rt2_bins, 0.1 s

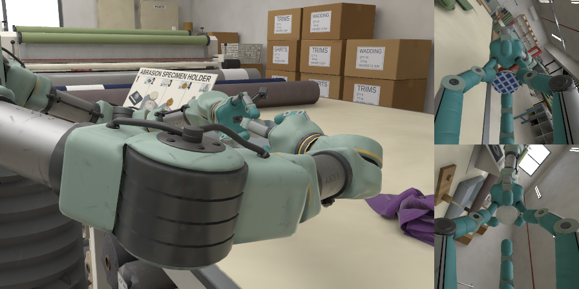R 550 -114 189, -1 100 0, -9 0 100, 52, tips 0 -34 146, 29 17 147, -29 17 147. L 549 -68 190, 1 -100 0, -9 0 100, 34, tips 0 24 147, 22 -13 146, -22 -12 146. Base. Camera 227 -770 339, 32 92 -23, 94 -33 1

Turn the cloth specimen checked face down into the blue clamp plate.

0 128 134 128 128 128 128 161 128 128 128 128 128 128 128 128 128 128 128 128 128 128 128 220 128 128 128 128 128 128 128 128 128 128 128 128
